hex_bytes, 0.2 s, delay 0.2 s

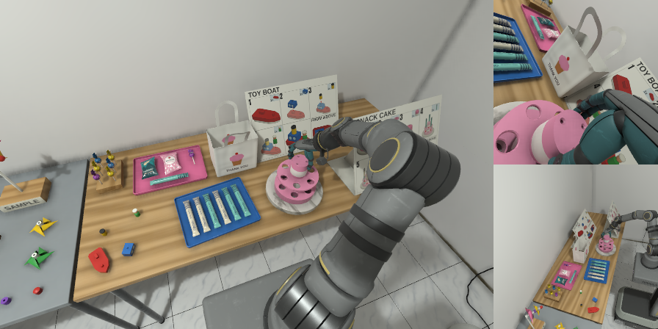R 183 607 554, 1 100 0, -71 1 71, 63, tips 13 2 105, 18 77 105, 4 78 106. Base. Camera 775, 0 75 66, 100 0 0

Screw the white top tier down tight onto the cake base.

7FE7FA8057FD7F937C3D180181780080B7D98008007E2800800800800
